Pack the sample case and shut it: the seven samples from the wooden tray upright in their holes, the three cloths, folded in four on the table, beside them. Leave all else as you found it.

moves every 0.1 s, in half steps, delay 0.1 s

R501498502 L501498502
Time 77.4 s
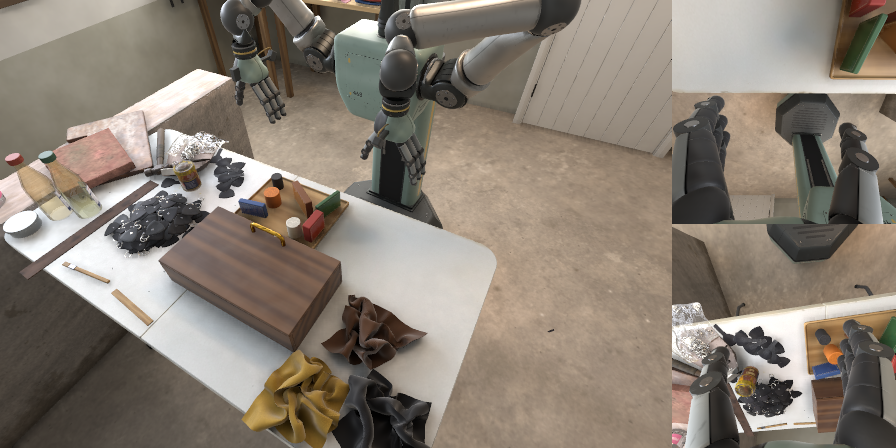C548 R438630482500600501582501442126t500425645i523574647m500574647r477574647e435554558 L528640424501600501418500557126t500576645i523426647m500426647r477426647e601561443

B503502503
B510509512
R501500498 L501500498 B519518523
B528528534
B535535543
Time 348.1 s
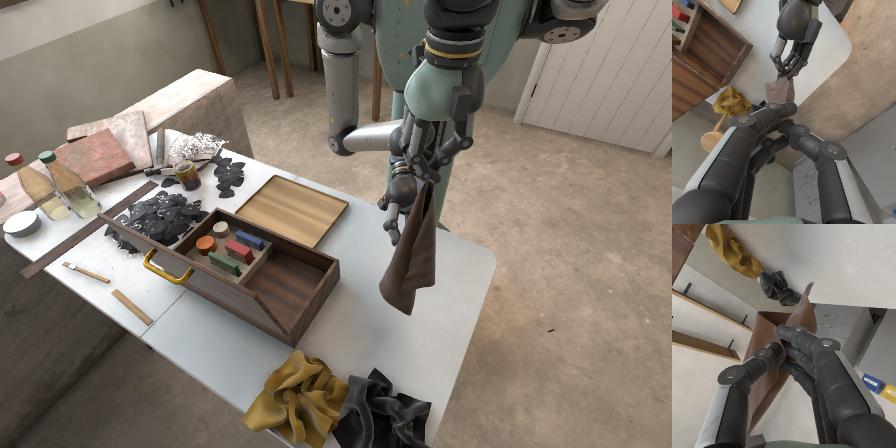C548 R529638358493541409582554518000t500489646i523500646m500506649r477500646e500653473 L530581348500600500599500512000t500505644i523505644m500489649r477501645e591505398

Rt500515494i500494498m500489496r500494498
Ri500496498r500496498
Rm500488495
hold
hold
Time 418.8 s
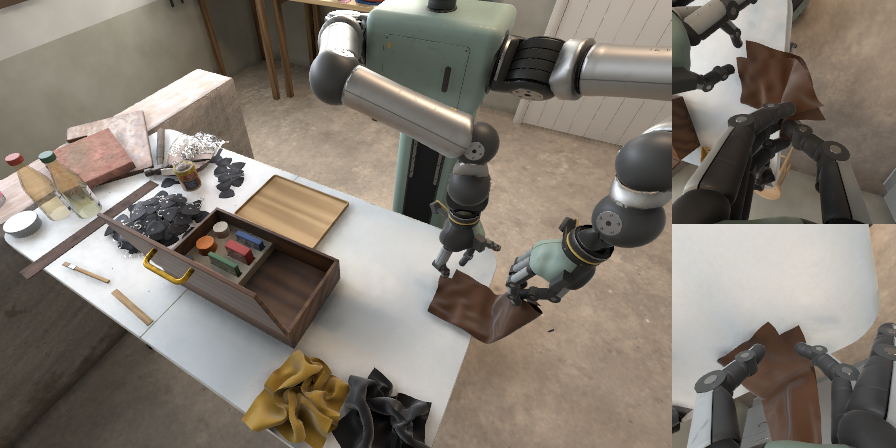C548 R561669369508600495586496552033t500470645i523600631m500521646r477603629e496577413 L580648338478597513583526451000t500508645i523503644m500492650r477502644e654565374

R499504502504506501500t500502500i500501499m500498499
R499504502503506503500t500502500i500501499m500501500
R499506502503504503500
R501506502504504501500e511518497
R499504502502506501500e506536495
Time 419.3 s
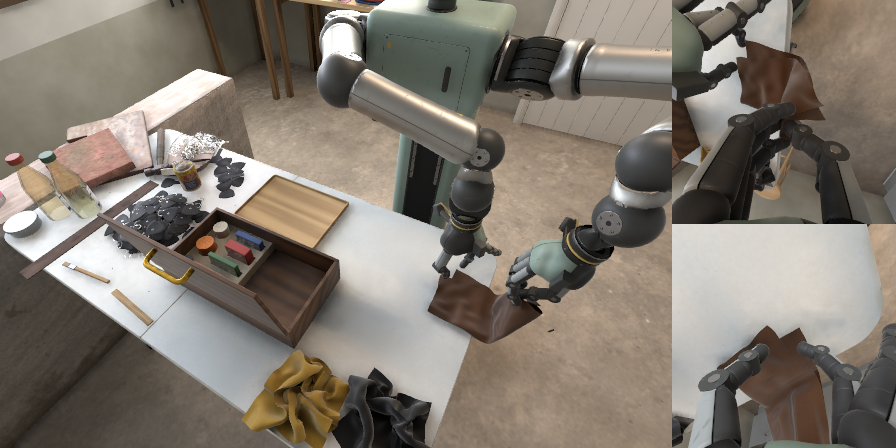C548 R561671368505600498588496547032t500473645i523602629m500523646r477602630e500578413 L580648338478597513583526451000t500508645i523503644m500492650r477502644e654565374

R499504502502506501500e504554495
R497506503504506501500e507562496
R496504505e506542495
R496502505
R497500503500502500500
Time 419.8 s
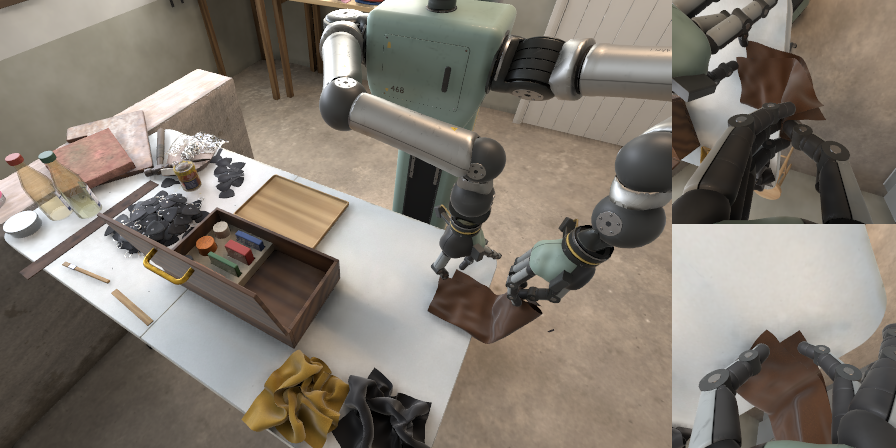C548 R561673369505600500590495543032t500474645i523603629m500524647r477602630e500590412 L580648337478597513583526451000t500508645i523503644m500492650r477502644e654565374

hold
R499500504500502500500
hold
hold
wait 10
R501498502496500501500
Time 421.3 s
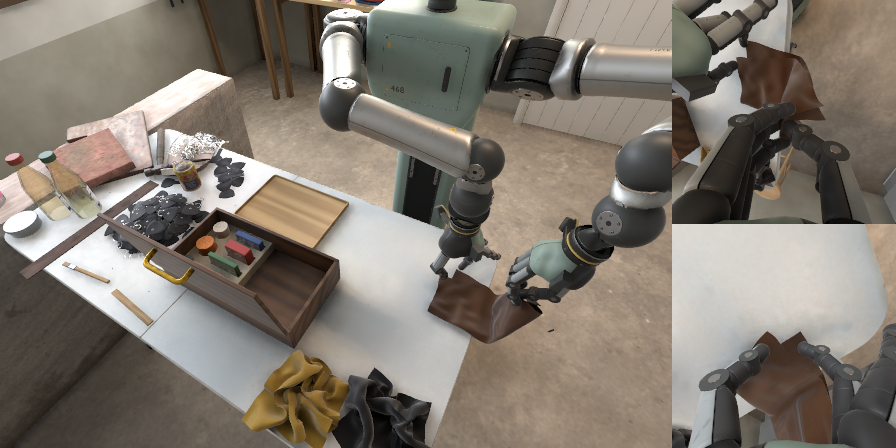C548 R560673369505600501591495542032t500474645i523603629m500524647r477602630e500591412 L580648338478597513583526451000t500508645i523503644m500492650r477502644e654565374

R502500501490500499500e492490500 Le497502497
R501502502485500500500e481482501
R501502504482502499500e472478502
R503504505480502498500e474484503
R501502504480502498500
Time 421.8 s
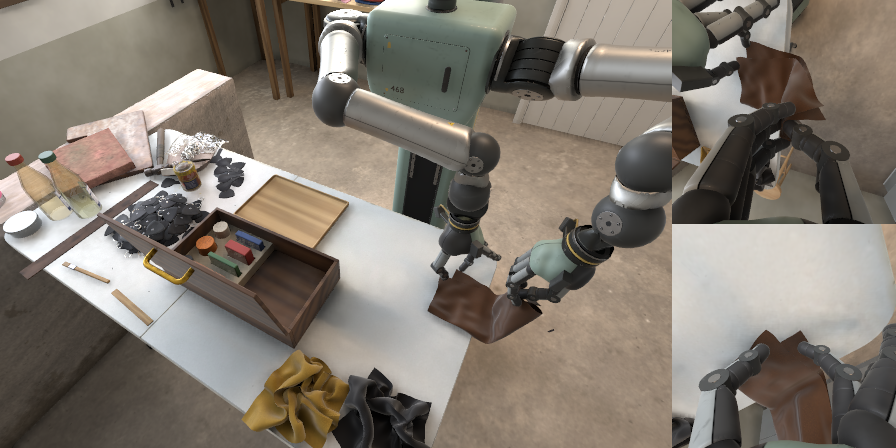C548 R561674369505599491591499542032t500474645i523603629m500524647r477602630e496587412 L580648338478597513583526451000t500508645i523503644m500492650r477502644e654566374

R501504504484500497500
R501504502489500497500
R501506502
R499506502498500501500
R499504502
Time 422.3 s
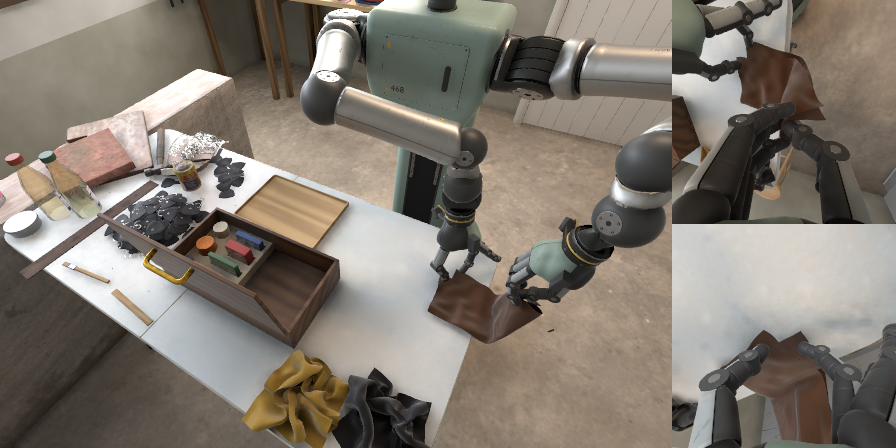C548 R561675369507597478591502541032t500474645i523603629m500524647r477602630e491587413 L580648337478597513583526451000t500508645i523503644m500492650r477502644e654565374

hold
hold
hold
hold
R498502501502500492500
R496504501505500485500
